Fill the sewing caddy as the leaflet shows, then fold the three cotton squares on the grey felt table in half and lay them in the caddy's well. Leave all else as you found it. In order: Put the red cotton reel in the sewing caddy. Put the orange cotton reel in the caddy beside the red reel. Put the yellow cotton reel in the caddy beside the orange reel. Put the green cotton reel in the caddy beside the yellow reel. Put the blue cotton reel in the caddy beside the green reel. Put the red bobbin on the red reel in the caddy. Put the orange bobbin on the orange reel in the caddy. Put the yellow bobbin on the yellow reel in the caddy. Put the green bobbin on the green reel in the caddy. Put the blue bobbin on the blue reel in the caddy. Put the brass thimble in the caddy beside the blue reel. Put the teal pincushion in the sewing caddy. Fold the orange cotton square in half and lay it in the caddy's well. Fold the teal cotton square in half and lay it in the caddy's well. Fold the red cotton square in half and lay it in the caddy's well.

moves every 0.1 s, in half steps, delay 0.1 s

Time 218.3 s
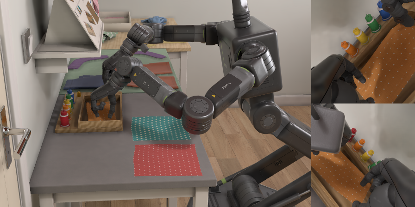C522 R461648662494600499409495459018t515524624i515570625m506544574r490540566l479539560e499616749 L454662626499600500598501481019t515477625i515430626m507457574r490460566l479461560e535640573

R546504499489520496500 L538452480508492501500
R545506490489522496500 L556468468510490502500i500499500
R545510483489522496500 L572480459512488503500
R546512482489520496500 L580482454513488501500
R551512479491516496500 L580490456511490500500
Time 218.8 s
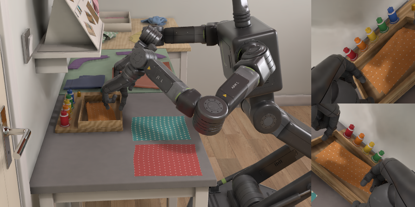C522 R472650660497599490403495476018t515524624i515570625m506544574r490540566l479539560e500620749 L466653619497600508599504489019t515476625i515430626m507457574r490460566l479461560e543637564

R554514476495510496500e496508471 L576496461509492499500t500501500
R557514469497506497500e498504463 L572504464506492496500
R556514466497506497500e498508456 L571508461504494495500
R560516463495506496500e499514452 L572512464504494495500
R561520466497506497500 L571516466506494496500
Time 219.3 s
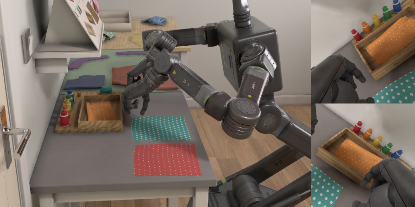C522 R486654651499599485401497485018t515524624i515570625m506544574r490540566l479539560e499622741 L486654608497599514600503497019t515477625i515430626m507457574r490460566l479461560e564633551

R559520470497506497500 L568518469505494498500
R558524473497504497500e503504458 L567522472503494497500
R551528479e502490468 L562528479
R543530485e502494473 L553530486
R533528492 L540530492
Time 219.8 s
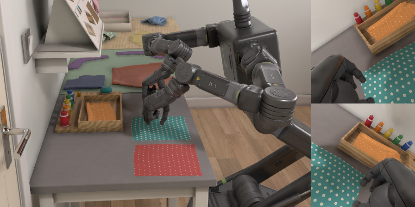C522 R500661644500599483401498488018t515524624i515570625m506544574r490540566l479539560e499624730 L502660601499599517600501501019t515477625i515430626m507457574r490460566l479461560e587621544

R524520494 L527524496
R513510499 L516512498
L506502500
R501498503 L501498503
hold
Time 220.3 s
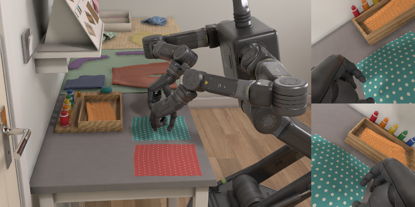C522 R504665642501599483401499488018t515524624i515570625m506544574r490540566l479539560e500626727 L507665600499599517600501501019t515477625i515430626m507457574r490460566l479461560e595613544

R501498503500502500500
hold
R502498501
R502500501 L501500503
R501506503 L499506502
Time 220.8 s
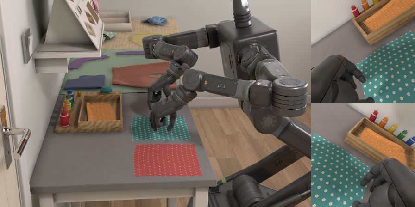C522 R504665642501599483401499489018t515524624i515570625m506544574r490540566l479539560e500626727 L507665600499599517600501501019t515477625i515430626m507457574r490460566l479461560e595613544

R501512503 L499512502
R500518504 L499518502500502500500
R500520504 L501520503
R503520503500502500500 L501522503
R503518503 L499518502
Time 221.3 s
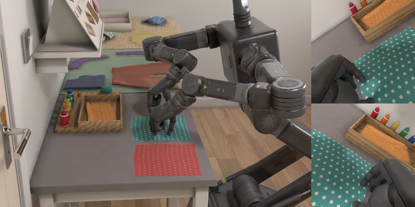C522 R504669643501599483401499489018t515524624i515570625m506544574r490540566l479539560e500629728 L507669600499598517600501500019t515477625i515430626m507457574r490460566l479461560e594614544

R501512503 L499514502
R501508503 L499508502500502500500
Rt500499500
R499508502500500500500 Lt500499500
hold
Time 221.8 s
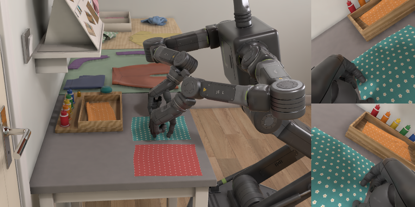C522 R504671643501598483401499490018t515524624i515570625m506544574r490540566l479539560e501630728 L506671600500598517600501499020t515478625i515430626m507457574r490460566l479461560e594615544

hold
Rt500501501i499498500 Lt500496500i500503500
Rt500502500i500496499 Lt500494499i501506499l500500499
Rt501508499i501491498m500500497r500500498l500500498 Lt500489498i501511498m500500497r500500497l500500498
Rt501514497i502486497r500500497l501500497 Lt501484496i502514496l501500497
Rt501510498i501492498m500500497 Lt501488498i501507498m500500497r500500497
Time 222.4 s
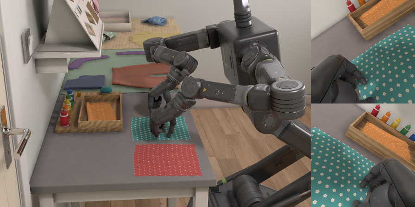C522 R505671643501598482401499490013t515525624i516563624m506544572r490540565l479539558e501630728 L507671600500598517600500499013t515475624i516438624m507457572r490460564l479461558e594616544

Rt501511497i501493498m500500497r500500497l501501497 Lt500489498i500505499m500500497r500500497l501499497
Rt500508498i500495499m500500497r500500497 Lt500493498i500503499m500500497r500500497
Rm500500497l500500498 Lt500492498i501504499m500500497r500500497l500500498
Rt499491503i498511503m500500502r499500502l500500502 Lt498509503i498490503m499500506r500499504l500500503
Rt499488504l500499502 Lt498512504
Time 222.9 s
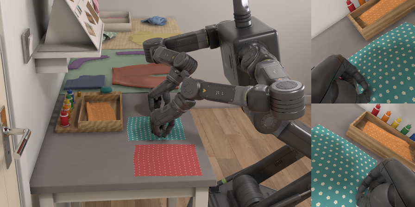C522 R504672643501598483401499490000t516539621i517553622m507544568r491540561l479540555e501631728 L506672600500598518600501499000t517461621i517446622m507457568r490460560l479461555e594616544

Rt499486504i498512503 Lt498514504i498490503l500500503
Rt499485504i499509503m500500502r500500502l500500502 Lt498514503i499493502r500500502l500500502
Rt499495502i500504501m500500503r500500503l500500503 Lt499507502i500498501
Rt499504500i500496499m500500501r500500501l500500501 Lt498507502i499498501
Rt500511497i501489497m500500497r500500497l500500497 Lt498507502
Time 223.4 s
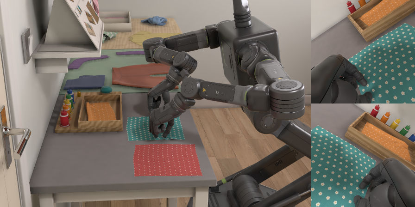C522 R504671643500598482401498490005t516534624i516563625m507544573r490540565l479539559e501630728 L506671600499598518600501499004t516466624i516438625m506457575r490459566l479461559e593616544

Rt500509497i501491497r500500497l501500497 Lt498508502
Rt500510497i501492498m500500497r500500497l501501497 Lt499502501i500502500
R499502502t500506498m500500497r500500497l501501498 Lt500495499i501507498m500500498r500500499l500500499
Ri501496499m500500497l500500498 L504506500t501489497i502512496m500500497r500500497l500500497
Rt500505499i501496499m500500497r500501497l500500498 Lt501489496i502512496m500500497
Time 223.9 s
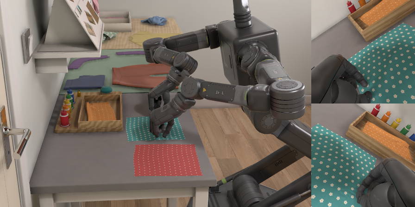C522 R504672643501598483401499490000t516543621i517553623m507544568r490540561l479540555e501630728 L506671600499598518600501499000t516464624i516443624m506457573r490459565l479461559e594616544

Rt500505499m500500497r500501497l500500498 Lt500490497m500500497r500500497l501499497
Rt500506498i500495498m500500497l500501498 Lm500500497r500500497l501499498
Ri501494498r500501498l500501498 Lt500493498i501505498m500500497l501499498
Rt501507498m500501498 Lt499505502i499494503m500500504r500500504l500501504
Rr500501499l500501499 Lt498501502i499496503
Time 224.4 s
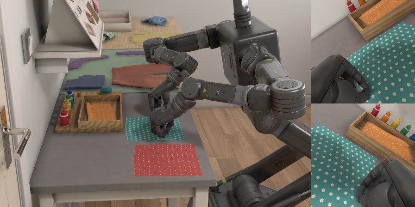C522 R504671643500598483401499490000t516543622i517554623m507544564r490541557l478541552e501630728 L506671600499598518600501499000t516459622i517448623m506457569r491460561l479460555e594615544

Ri501493498r500501499 Li499498502
Lt499499501i500501501
Rr499501499 Lt499498501i500503501
Rt500508497i501492497 Lt499497501i500504500
Lt499496500i501505499
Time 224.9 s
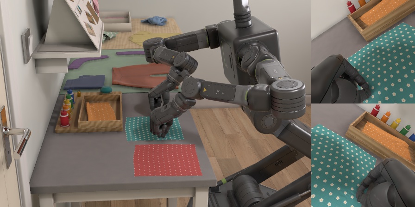C522 R504671643500598482401499490000t516543622i517553624m507545563r490543556l478542551e501630728 L506671600499598518600501499000t516459625i516446626m506457574r491459566l479461559e594615544

Lt499494499i501507498
Lt499495498
Lt500489496i502512496m500500498r500500498l500500498
Lt501484493i503518493m500500497r500500497
Lm500500497l501500497
R499498502 L499498502m500500497r499500497
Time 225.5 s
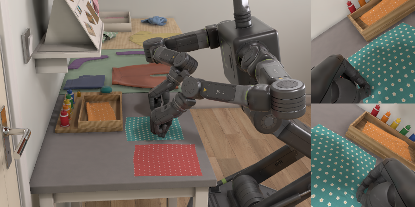C522 R504671643500598482401499490000t516543622i517553624m507545563r489543556l478542551e501630728 L506671600499598518600501499000t516458625i520449626m506457571r491459563l479461557e594615544

Lm500500497r499500497l501499498
Li497515494m500500497r500500497l500500498
Lm500500497r500500497l500500498
Lm500500497l500500498
Lt501482494i500516493m501500497r500499497l500499498
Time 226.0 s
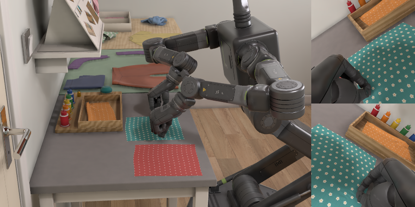C522 R504671643501598483401499490000t516543622i517553624m507545563r489543556l478542551e501630728 L506671600499598518600501499000t516458625i520450625m506456567r490460559l479461554e594615544

Li500516493m501500497l500499498
Rt501506498i501494498 L502498501m500499498
R502490501t500502500i500498500 L502492501r500499499l500499499
R500482500t500500501i499500500 L500484500m500499499
R497484501502496501500t500496501i499503500m500500502r500499502l500499501 L497484501497502501500t502487496i501507497m500500502r500500501l500500501
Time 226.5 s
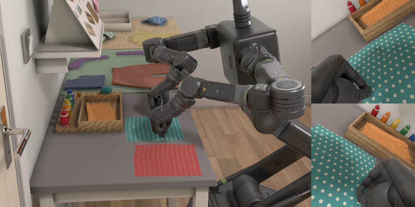C522 R504670643501598483401499490000t516542623i517554624m507545563r489543556l478542551e501630728 L506670600500598518600501499000t514460626i517452625m506456563r490458557l478459551e594615544

R496492500504494501500t500487501i499511501m499500504r500499504l501498503 L497492503496506500500t501504499i499490501m500500506l501502503
R493494502506490502500t500480501i499517501m499497508r501498508l501499505 L494496504494510500500t501518499i498479501m500499508r500501505l501503506
R492496499508488501500t500482501i499515501m500499508l501499504 L490496503491512501500t501522500i499478500m500501508r500501505l500501506
R489496500510486502500m500500506r500500504 L490496503489514500500t500516500i499484500
R492496499510484502500m500501503r500500502l500500502 L490496503489514500500m500501503r500500502l500499503
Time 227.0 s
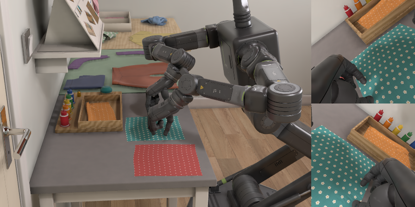C522 R502669643501599488402499482020t515522625i515572625m506543571r490540564l479540556e500627728 L504668600500599512600501492019t515477625i515430626m507456573r490460562l478461558e592617544

R492496499510484502500m500500502r500500502l500500502 L490496503489514500500r500500502
R489496500510486502500 L492496503489514500500
R491496501508488501500l500500502 L492496503491512501500r500500502
R494496500508488501500 L492496503491510501500t500499500r500500502
R494496500506490502500 L495498502493508502500
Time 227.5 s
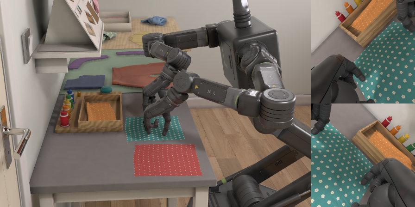C522 R499668642501600497405500470024t515520625i515573626m506543574r490541566l478540559e500624728 L502668600501600503598500480025t515480625i515426626m507456574r490460565l478461560e587622544

R496498500504492501500l501499501 L497498501496506500500
L499498502497504501500
hold
hold
hold
R502502501 L501502503
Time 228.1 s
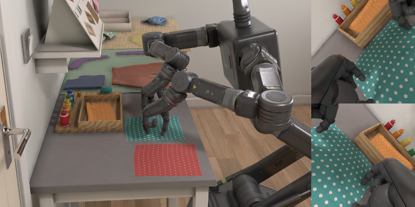C522 R498668642500600499406500465024t515520625i515573626m506543574r490541566l479539560e500623728 L501668600500600500597500476024t515479625i515426626m507456574r490460566l479460560e586624545

R502508501501500498500 L502508501
R501514503 L504514501501498498500
R501516503501498498500 L504514501
R501512503e499502502 L503512503
R502510501 L501508503
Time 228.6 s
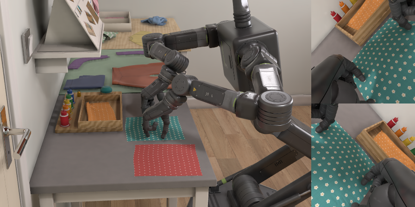C522 R498671642501600500406501465023t515520625i515573625m506543574r490541566l479539560e500625728 L501671600501600501597499477023t515479625i515427625m507456574r490460566l479460560e586624545

L504508501499500497500
hold
Rt500502500i500499500 Lt500498500i500501500
Rt500508499i501494499m500500499r500500499l500500499 Lt501493498i501506499m500500499r500500499l500500499
Rt501513498i502488498m500500497r500500497l500500497 Lt501487497i501512498m500500497r500500497l500500497
Rt501516497i502486497 Lt502485496i502515497l501500497
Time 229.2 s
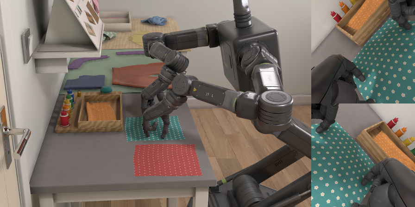C522 R498671642501600500406501465023t515520625i515573625m506543574r490541566l479539560e500624728 L501671600501600500597499477022t515478624i515427625m507456574r490460566l478460560e586625545

Rt501516497i501489498m500500497r500500497l501500497 L504508501t501490498m500500497r500500497
R497508503t502514497i501494499m500500497r500500497l501501497 Lt500494499i501509498m500500497r500500497l501499498
Rt500495502i498510503m500500502r500500502l500500502 Lt499512503i499491503m500500502r500500502l500500502
Rt500491502m500500502r500499503l500500502 Li498488503m500501503r499500504l500501503
Rt500489502i498512502l500499502 Lt499512503i498486504
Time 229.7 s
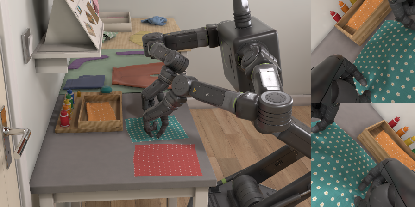C522 R499671642502600500407502464005t515531623i517559623m507543570r491540562l479539556e500624728 L501671600501600501597499477002t516465622i516439623m507457570r491460562l479460556e586625545

R501508503500500500500t500490502i498510502m500500502r499500502l500500502 Lt499510502i498486503m499500502
Rt501491502i499511502 Lt499509502i498485503r500500501
R499500502m500500502 L499500502500500500500t499507501i498485502m500499501
Rt501492501i499511501 Li498485502
Rt500492500 Lt500501500i498488501
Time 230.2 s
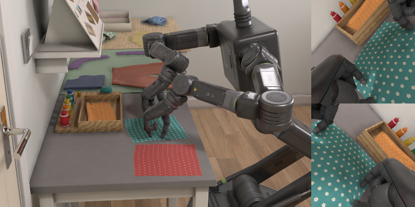C522 R499671642501600500407501464016t515525625i515567625m507543573r490540566l479539559e500624728 L502671600501600501597499477019t515478625i515431626m506457574r490460566l479461559e586625545

Rt500496500 Lt501497499i499492500
Li499494499
Rt500503500 Li500497500
R499502502t499501499i499508500 Lt500502500i500495499
R499504502499500502500i499508501 L499504502
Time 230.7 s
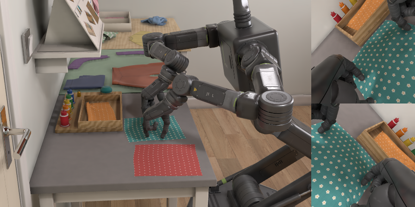C522 R499671642501600500407501464025t515518625i515572625m507543574r490540566l479539560e500624728 L501671600501600501597500477022t515477624i514424626m507456574r490460566l479461559e586624545

R501506503 L499506502498498499500i500496500
R504506506t500501500i500505501 L502506501t500499500i501499500
R506506507t501504500i501497500 L503506499t500493499i501507500m500500499r500500499l500500499
R509506510t501509499i501490498m500500498r500501498l500500498 Lt501488498i502514498m500500497r500500497l500500497
R513506511503502499500t501510498i502486497m500500497r500500497l501500497 L503506497t501486497i502516498l501500497
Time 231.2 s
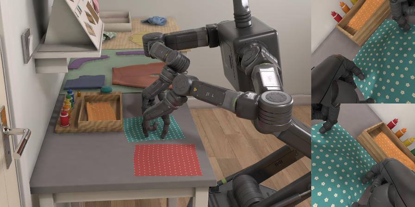C522 R499671642500600499407499464024t515521624i515577626m507543574r490540566l479539560e500625728 L501671600500600500597500478024t515478624i515422625m506456574r490460566l479461559e586625545

R513506511i501489498m500500497 L505506498499500497500m500500497r500500497
R510502508t499504500i500497500m500500497r500500497l501501497 L504502500t500497500i500506500m500500497r500500497l501499497
R504496506t498500501i499502501m500500497r500500497 L504496501t499515503i498491502m500500502r500500502l500500502
R501490503t498498501l500500498 L504490501t499514503i498490502m500501504r500500502l500500502
R496484499t499496501i500503501m499500500r500500501l501500501 L504486501i498489502l500501503
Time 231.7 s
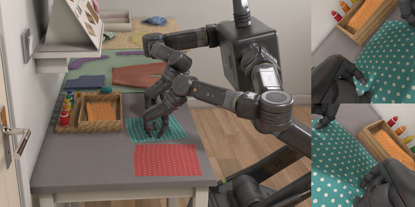C522 R501671644500600500406500465010t516530623i516566624m507543569r490540561l479540555e500625729 L501671599501600500597499478008t516468623i516435624m507457570r490460562l479461556e586624545

R493484495t500495501i500503501m500500502r500501503l500500502 L503484503t500502500i499497500m500500502r500500502l500500502
R490488494t500494501i500504501m500501504r500500504l500500502 L504488506i500502500
R489494496i499503500m500501504r500501503l500500502 L504494506i501504499
R493498497m500500502r500500502l500500502
Rm500500502
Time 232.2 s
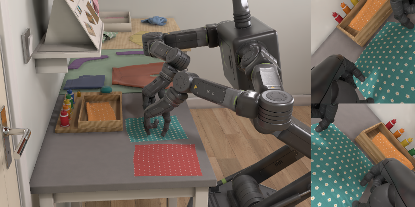C522 R499668643500600500406500465020t515523625i515571625m506544572r490540565l479540557e499623728 L502669600501600500598499478021t515477624i515427626m507457574r490460566l479461559e586624545

Rl500500501
R501498503r500500501
hold
R499498502500498500500l501499501 L504498501
R500498500500496500500 L508498501500496500500
R498500499500492500500 L511498500499494502500
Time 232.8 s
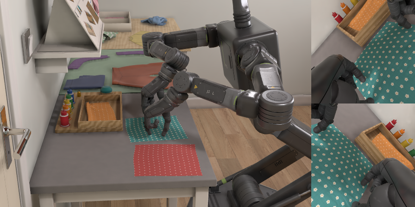C522 R498669642500600500407500464021t515522625i515572625m507544574r490540566l479539559e500623728 L502669600501600500598499478020t515477624i515429625m507457574r490460566l479461559e586624545

R499500497499490502500 L511500500499492502500
R498504499499490502500 L508502501499492502500
R500506500 L506506502500494500500
R501508503500496500500 L502508501500496500500
R502508501 L502508501
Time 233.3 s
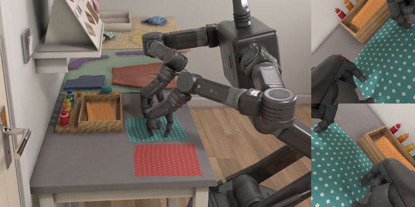C522 R498670642500600500409500458021t515522625i515572625m507544574r490540566l479539560e499624729 L504670599500600500599500484020t515477624i515429625m507457574r490460566l479461559e588622544

R502506501 L501506503
hold
hold
Rt500501499 Lt500497500i500503500
Rt500503499i500499500 Lt501492499i501507499m500500498r500499498l500500498
Rt501507499i501494499m500500499r500500498l500500499 Lt501487497i501513497m500500497r500500497l501500497
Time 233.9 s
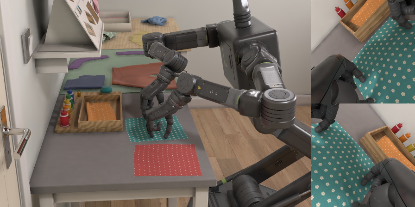C522 R498671642500600500410500457021t515522624i515572625m507544574r490540566l479539560e499625729 L504671599500600500599500485019t515477624i515429625m507457574r490460566l479461559e588622544

Rt501512498i501489498m500500497r500500497l500500497 Lt501486497i501513497m500500497r500500497
Rt501513497i502487497l501500497 Lt501491498m500500497r500500497l501499497
Rt501512498i501490498m500500497r500500497 Lt501494499i501505499m500500497r500500497
Ri501493499m500500497r500500497l501501497 Lt499510503i499490503m500500502r500500502l500500503
Rt499490503i498509503m500499503r500500502l500500502 Lm499499504r500501503l500501505
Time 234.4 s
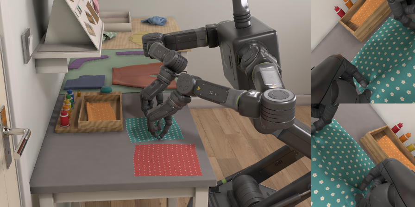C522 R498671642500600500410500457000t516538621i517558622m507544570r490540563l479539557e499625729 L504671599500600500599500485000t516462621i517444622m507457569r490460561l479460555e588623544

Rm500500505l500500502 Lt499510502
Rl500499502 Lt500507501i499495501m500500502r500500502
Rt499494501r500500502l500500502 Lt500505501i499496501m500500502
Rt500495500i500503500 Li499496501m500500501
R501498503 L501498503t500504501i499496501r500499501
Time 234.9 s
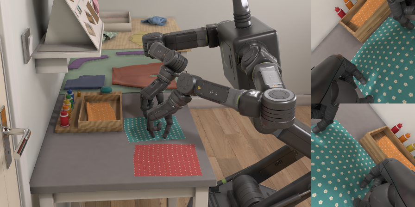C522 R498671642500600500410500457012t515528624i515566625m507544574r490540566l479539559e500625729 L504671599500600500599500485014t515473624i515434625m506457574r490460565l479461560e588622544

Ri500503501 Li499496501
Rt500497501
Rt500500501i499502501 Lt500502500
Rt500502500 Lt500501500
Ri499501500 Li499498500
Lt500499500
R502504501 L502504501499500502500
R504504501
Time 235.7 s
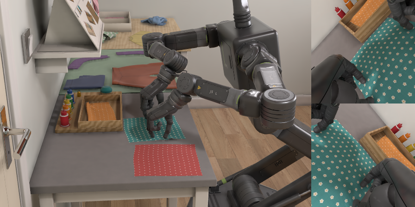C522 R498671642500600500410500457015t515526624i515568626m507544574r490540566l479539560e499625730 L504671599500600500599500485017t515476625i515432626m506456574r490460566l479461560e588622544

R507504503i500501500 L506504500t500498499i500499500
R511504504500500500500 L511504500i501502500
R517504507i500499499 L515504500
R520504508 L518504498t500499500i501504499
R517504507i500497500 L515504500i500505499
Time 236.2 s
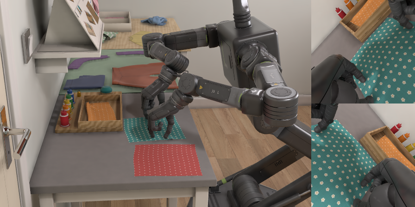C522 R499671642499600499410499457014t515528624i514570626m507544574r490540566l479539560e500625730 L505671599499600500599501484017t515474624i515429626m506456574r490460566l479461560e590620544

R513498505t501500500i501497499 L511498500i500506499
R507488503t501505499i502492498m500500498r500500498l500501498 L506490500t500502501
R503484503499502497500t500504499i501493498l500500499 L504484501503496499500t500510501i500496500
R499486502497508497500t500497500i500502500r500500499 L499486502505492498500i500491500
R497494501493514495500t499488502i499511502m499500501r500500501l500500501 L497492501508488497500
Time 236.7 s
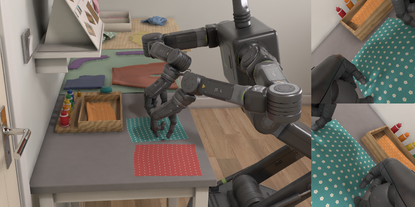C522 R501669643500600500410500457006t516532623i516562623m507544573r490540565l479539558e499625729 L507670599499600500599501485016t515475625i515433625m506456574r490460566l479461560e592618544

R496498500490516494500t500487502i499512502m499500502 L494496500510484495500
R494496500488518491500t500491501 L494496500512482496500
R493496502488520491500 L493496502513482494500
R496496500490518492500 L496496500512484496500
R497496501493514495500i500501500 L496496500508488497500
